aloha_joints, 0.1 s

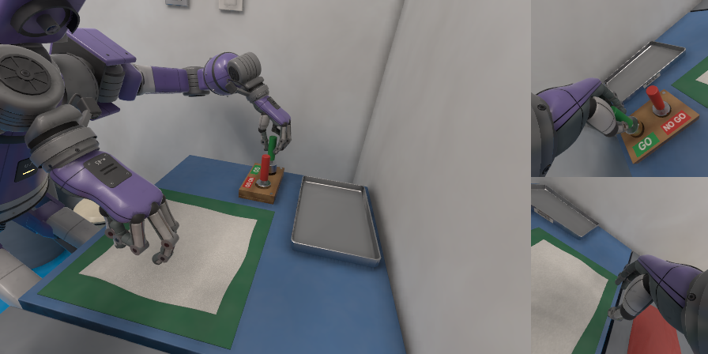R joints 138 63 -85 141 -112 87 -102, 451 -167 123, 0 0 -100, 100 0 0, 48, tips 15 15 125, 24 78 126, 6 77 126, -10 40 66. L joints 99 72 -48 117 69 -77 35, 536 295 105, 0 0 -100, -99 11 0, 13, tips 15 -32 125, 24 -60 125, 5 -59 125, -10 -42 56. Torso joints 244. Base. Camera 661 -401 397, -17 86 -48, 97 24 9
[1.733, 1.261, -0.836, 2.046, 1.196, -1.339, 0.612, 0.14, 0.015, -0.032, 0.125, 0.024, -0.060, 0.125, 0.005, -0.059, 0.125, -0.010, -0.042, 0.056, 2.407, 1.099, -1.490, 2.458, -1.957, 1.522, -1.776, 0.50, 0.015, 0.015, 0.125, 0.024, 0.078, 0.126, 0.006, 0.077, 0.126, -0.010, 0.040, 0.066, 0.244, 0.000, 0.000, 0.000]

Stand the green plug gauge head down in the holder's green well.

[1.719, 1.265, -0.839, 2.050, 1.187, -1.326, 0.616, 0.00, 0.017, -0.050, 0.118, 0.022, -0.050, 0.122, 0.005, -0.051, 0.121, -0.010, -0.042, 0.056, 2.407, 1.099, -1.490, 2.458, -1.957, 1.522, -1.776, 0.49, 0.015, 0.015, 0.125, 0.024, 0.078, 0.125, 0.006, 0.077, 0.126, -0.010, 0.040, 0.066, 0.244, 0.000, 0.000, 0.000]
